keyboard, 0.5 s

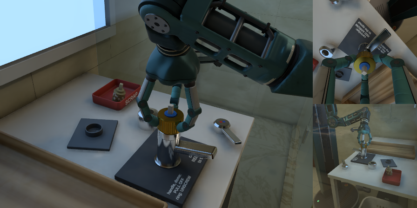R 37 310 466, 0 100 0, -27 0 -96, 44, tips 0 -32 151, 27 15 152, -24 14 151. Base. Camera 434, 2 51 86, 100 -4 0

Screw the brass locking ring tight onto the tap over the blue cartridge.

> e2 x15
